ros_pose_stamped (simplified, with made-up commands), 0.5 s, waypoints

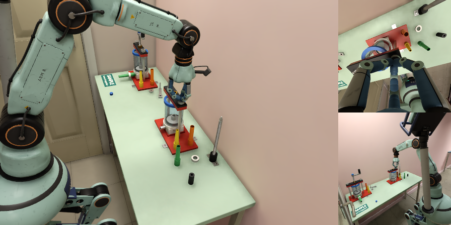R 499 16 217, 0 1 -100, -77 -64 0, 0, tips 0 -12 144, 6 0 142, -6 2 142. Base. Camera 158 -691 741, 31 73 -60, 93 -36 3
pose: {position: {x: 0.4991, y: 0.0160, z: 0.2172}, orientation: {x: -0.906, y: 0.424, z: 0.003, w: 0.003}}
gripper: {position: 0.0000}
thumb: {thumb_x: 0.0000, thumb_y: -0.0123, thumb_z: 0.1438}
index: {index_x: 0.0059, index_y: -0.0001, index_z: 0.1418}
middle: {middle_x: -0.0055, middle_y: 0.0016, middle_z: 0.1419}
base: {forward: 0.0000, left: 0.0000, turn_left: 0.000}

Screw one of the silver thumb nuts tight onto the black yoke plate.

pose: {position: {x: 0.5008, y: 0.0162, z: 0.2182}, orientation: {x: -0.905, y: 0.425, z: 0.003, w: 0.006}}
thumb: {thumb_x: 0.0000, thumb_y: -0.0043, thumb_z: 0.1404}
index: {index_x: -0.0019, index_y: -0.0014, index_z: 0.1371}
middle: {middle_x: 0.0015, middle_y: -0.0013, middle_z: 0.1380}
base: {forward: 0.0001, left: -0.0003, turn_left: -0.001}
